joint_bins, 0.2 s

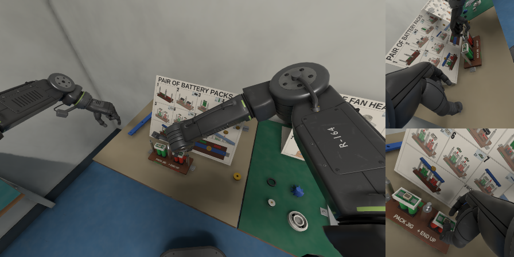R joints 99 9 -122 103 62 -66 137, 480 29 83, -9 26 -96, 87 -44 -20, 8, tips 14 24 91, 15 53 91, 6 36 60, -8 34 52, -18 33 47. L joints 89 49 -100 61 132 -70 -80, 585 298 156, 0 0 -100, -15 99 0, 25, tips 13 -14 104, 13 -66 105, 5 -37 62, -9 -33 55, -18 -33 50. Torso joints 729. Base. Camera 134 -3 598, 67 -5 -74, -7 -100 0

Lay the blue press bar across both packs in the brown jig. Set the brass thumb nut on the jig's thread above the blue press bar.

128 128 128 128 128 128 128 25 128 128 128 128 128 128 127 128 130 128 128 130 128 128 129 128 128 128 128 128 128 128 80 128 128 128 128 128 128 128 128 128 128 128 128 128 128 128 128 128 128 128
